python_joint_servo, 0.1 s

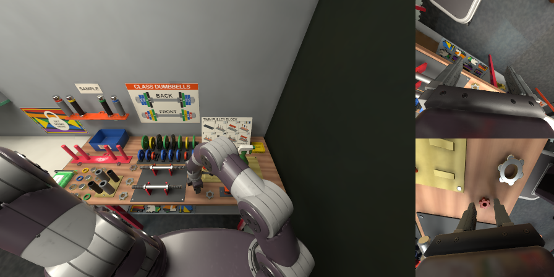R joints -37 39 30 85 0 27 -75, 390 63 780, 0 0 -100, -92 -38 0, 40. L joints 64 0 27 131 0 23 -39, 166 402 901, 0 -1 -100, -42 91 -1, 94. Torso joints 655. Base. Camera 23 2 1535, 71 0 -70, 0 -100 0
right.servo_j([-0.651, 0.676, 0.516, 1.477, 0.003, 0.471, -1.317])
right.gripper.move(0.040)
left.servo_j([1.112, -0.001, 0.474, 2.281, 0.004, 0.393, -0.680])
left.gripper.move(0.094)
torso.move(0.655)
base.move(0.000, 0.000, 0.000)

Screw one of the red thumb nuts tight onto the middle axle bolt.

right.servo_j([-0.652, 0.706, 0.524, 1.461, 0.003, 0.448, -1.316])
left.servo_j([1.112, -0.003, 0.472, 2.280, 0.004, 0.398, -0.681])
